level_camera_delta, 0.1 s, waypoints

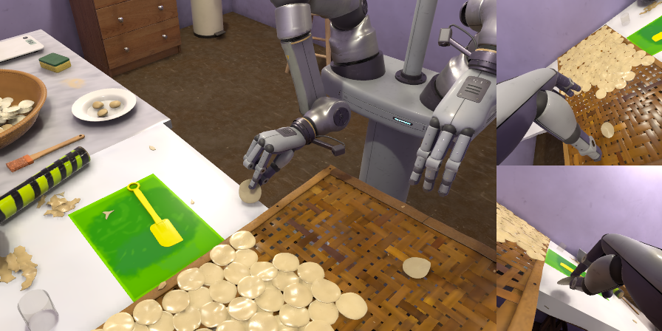R -3 658 770, -56 74 -38, -61 -67 -42, 0, tips 17 42 138, 23 57 139, 6 37 97, -11 29 80. L 300 463 587, 0 100 0, 65 0 76, 106, tips 17 12 136, 28 -115 137, 6 -116 138, -18 -116 134. Camera 710, -2 62 78, 100 2 0

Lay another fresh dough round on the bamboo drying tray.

R535470460501488499500t500513496i499490497m500498495r500499493 L500500500
